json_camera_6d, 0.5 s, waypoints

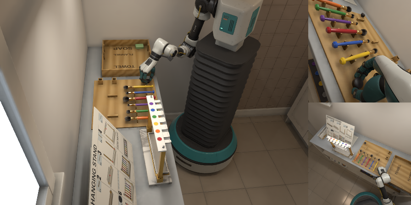R -38 -132 1602, -5 74 67, -75 42 -52, 23, tips 15 27 124, 24 64 125, 7 66 125, -10 40 66, -22 39 59. Base. Camera 1016, 6 -73 -68
{"arm": {"position": [-0.038, -0.132, 1.602], "rotation": [0.664, 0.529, -0.529, -0.746, 0.419, -0.518], "gripper": 0.023, "thumb": [0.015, 0.027, 0.124], "index": [0.024, 0.064, 0.125], "middle": [0.007, 0.066, 0.125], "ring": [-0.010, 0.040, 0.066], "little": [-0.022, 0.039, 0.059]}, "base": [0.000, 0.000, 0.000]}

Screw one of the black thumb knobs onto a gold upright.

{"arm": {"position": [-0.038, -0.140, 1.595], "rotation": [0.664, 0.529, -0.529, -0.746, 0.419, -0.518], "gripper": 0.007, "thumb": [0.016, 0.037, 0.122], "index": [0.023, 0.059, 0.124], "middle": [0.007, 0.062, 0.124], "ring": [-0.010, 0.040, 0.061], "little": [-0.020, 0.040, 0.054]}, "base": [0.000, 0.000, 0.000]}
